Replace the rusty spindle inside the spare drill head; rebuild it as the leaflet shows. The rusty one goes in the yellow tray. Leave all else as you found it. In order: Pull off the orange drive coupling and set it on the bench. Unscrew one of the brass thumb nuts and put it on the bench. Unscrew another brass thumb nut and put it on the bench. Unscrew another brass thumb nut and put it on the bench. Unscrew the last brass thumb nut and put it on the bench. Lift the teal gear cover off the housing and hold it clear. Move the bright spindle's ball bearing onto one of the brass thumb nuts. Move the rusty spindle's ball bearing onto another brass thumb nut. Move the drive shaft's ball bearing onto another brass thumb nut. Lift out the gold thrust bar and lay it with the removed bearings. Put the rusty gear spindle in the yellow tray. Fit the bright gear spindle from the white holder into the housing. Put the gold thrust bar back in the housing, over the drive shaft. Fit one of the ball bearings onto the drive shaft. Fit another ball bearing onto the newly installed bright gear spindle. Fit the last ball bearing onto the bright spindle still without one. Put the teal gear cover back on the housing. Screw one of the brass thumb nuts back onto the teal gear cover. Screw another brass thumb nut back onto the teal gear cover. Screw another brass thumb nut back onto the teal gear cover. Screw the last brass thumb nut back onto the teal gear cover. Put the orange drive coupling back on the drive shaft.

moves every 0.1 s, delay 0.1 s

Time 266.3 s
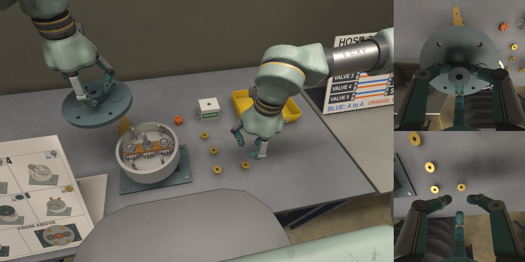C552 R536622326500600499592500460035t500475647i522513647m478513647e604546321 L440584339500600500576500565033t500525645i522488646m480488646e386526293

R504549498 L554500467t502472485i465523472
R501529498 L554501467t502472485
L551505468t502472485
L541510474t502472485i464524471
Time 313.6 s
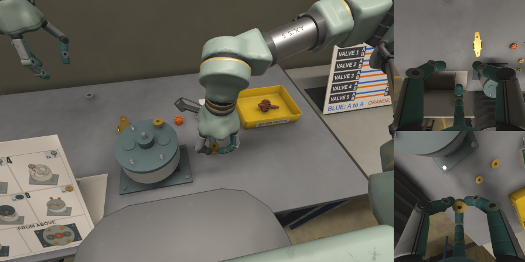C552 R506604320500600501569500572021t500482646i517509646m484509646e573529332 L405575360500600500576500565059t500537647i533481647m468481647e387522292

R442457485500435499500
R433472483500436499500
R427485482500436499500
R425493482500436500500
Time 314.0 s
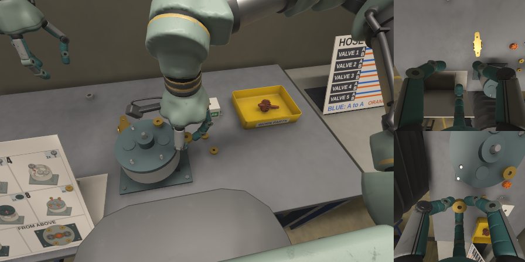C552 R486593316500600501505499600021t500482646i517509646m484509646e552519331 L405575360500600500576500565059t500537647i533481647m468481647e387522292

R426500482500435500500
R430507483500435500500
R443515485500440500500
R463524490500448501500
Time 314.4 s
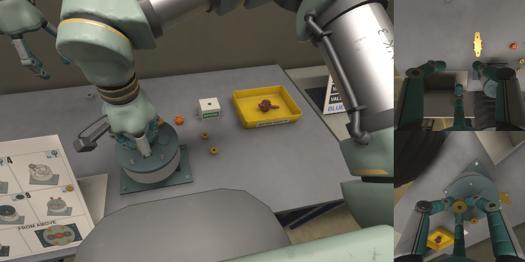C552 R463594311501600501439500579021t500482646i517509646m484509646e529519329 L405575360500600500576500565059t500537647i533481647m468481647e387522292

R482525494500461501500
R494520498500476501500
R499512499
hold
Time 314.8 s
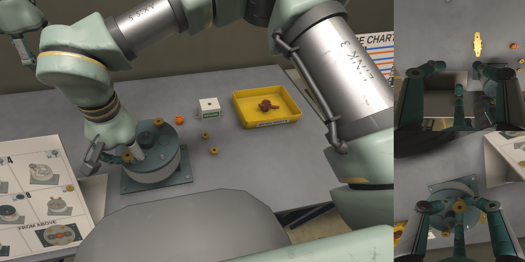C552 R458601310500600500416500554021t500482646i517509646m484509646e523523329 L405575360500600500576500565059t500537647i533481647m468481647e387522292

hold
hold
hold
hold
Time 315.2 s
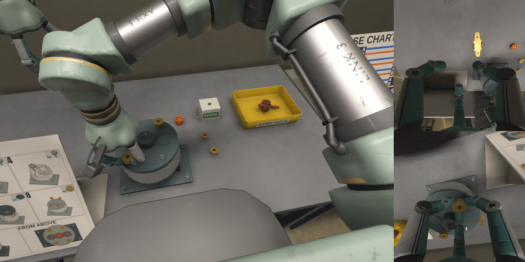C552 R458602309500600501415500553021t500482646i517509646m484509646e523524329 L405575360500600500576500565059t500537647i533481647m468481647e387522292

hold
hold
R502498499
R503498499
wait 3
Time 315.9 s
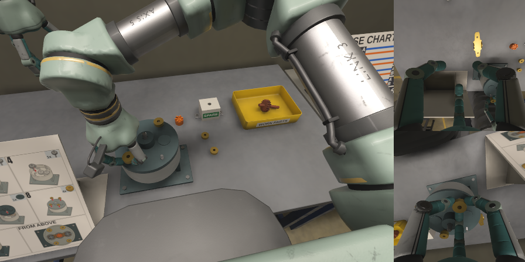C552 R459602309500600501415500553021t500482646i517509646m484509646e523523329 L405575360500600500576500565059t500537647i533481647m468481647e387522292

hold
R501499500
R501499501m517492491
R501500502
R502501501
R502503500
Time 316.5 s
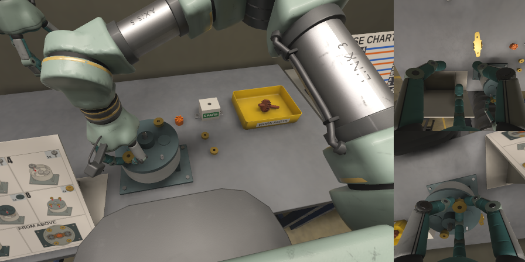C552 R459602310500600501415500553021t500482646i517509646m484509646e523524329 L405575360500600500576500565059t500537647i533481647m468481647e387522292

R502504500
R501505499
R501506499
R501506499
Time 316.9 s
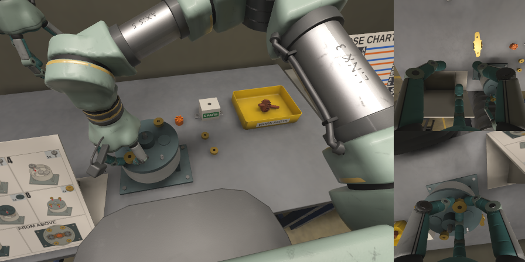C552 R459604310500600500416500553021t500482646i517509646m484509646e523525329 L405575360500600500576500565059t500537647i533481647m468481647e387522292

R501507499
R501505499
hold
hold
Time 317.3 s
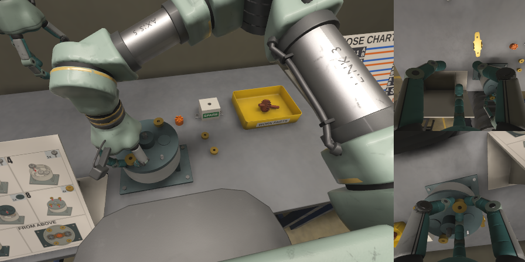C552 R459606310500600501416500554021t500482646i517509646m484509646e523526330 L405575360500600500576500565059t500537647i533481647m468481647e387522292

R501502499500514500500
R501501499500529500500
R501501499500548500500t500513493i482492490m516491491
R501501499500561501500
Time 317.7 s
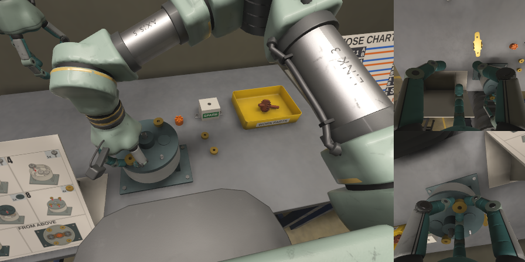C552 R459606310500600501426500567021t500482646i517509646m485509646e523527330 L405575360500600500576500565059t500537647i533481647m468481647e387522292

R501501499500569501500
R501501499500572501500
R501501500500573500500
R501501500500573500500
